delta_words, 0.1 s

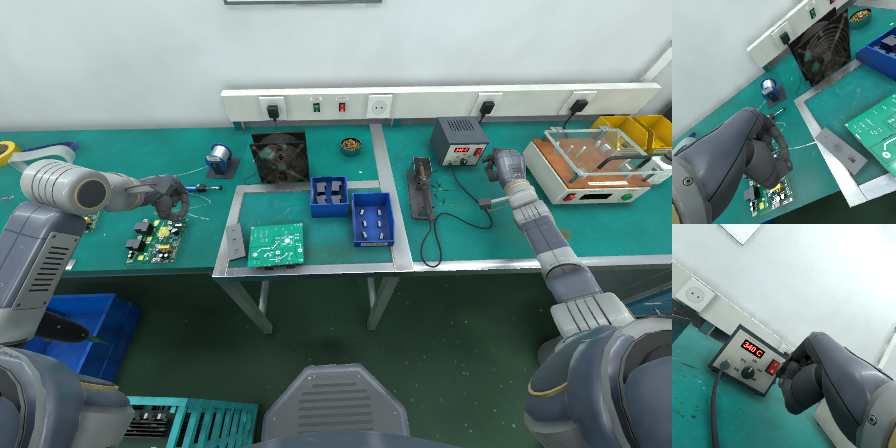R 453 534 616, -4 57 82, -3 -82 57, 0, tips 21 44 80, 17 48 125, 6 44 74, -10 40 66, -22 39 60. L -345 472 367, 8 100 0, 5 0 -100, 0, tips 18 -40 107, 19 -50 108, 7 -45 64, -10 -42 57, -22 -41 52. Base. Head -2 54. Camera 606, 0 81 58, 100 0 0

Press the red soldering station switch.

R left 1 down 8 away 16t500500500i500500500m500500500r500500501l500500500 L right 0 open 1t501495498i501504497m500500500r500501500l500500500 B500500500
